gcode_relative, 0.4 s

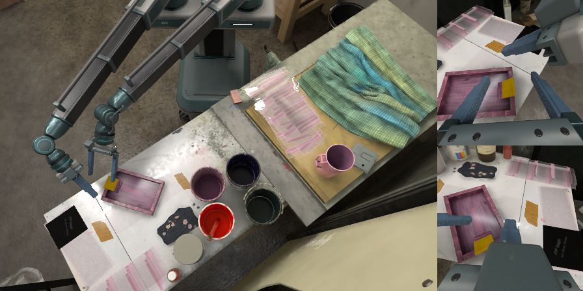R 957 -387 103, 53 53 -66, 71 -70 0, 0. L 887 -369 104, 73 -19 -66, -25 -97 1, 80. Camera 1162 90 1153, -36 -2 -93, -3 100 -1

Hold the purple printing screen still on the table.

T1 G91 G1 X0.7 Y-0.7 Z-42.4 A-0.5 B0.5 C0.0 S0.2
T2 G91 G1 X-0.4 Y0.8 Z-42.5 A0.2 B0.6 C0.0 S80.0
